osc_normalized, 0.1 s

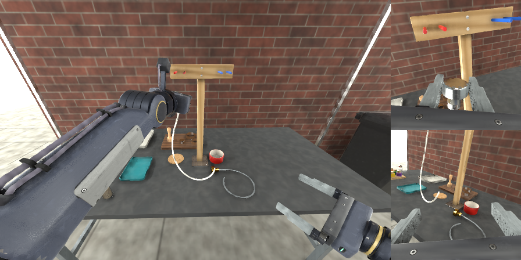R 254 -313 238, 89 44 -7, 44 -86 25, 110. L 523 -33 445, 92 -37 -12, -39 -90 -18, 39. Camera 61 -14 554, 88 -13 -46, -15 -99 0

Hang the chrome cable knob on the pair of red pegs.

[0.000, 0.000, 0.000, 0.000, 0.000, 0.000, -1.00, 0.015, 0.016, 0.104, -0.071, -0.031, 0.054, 0.51]
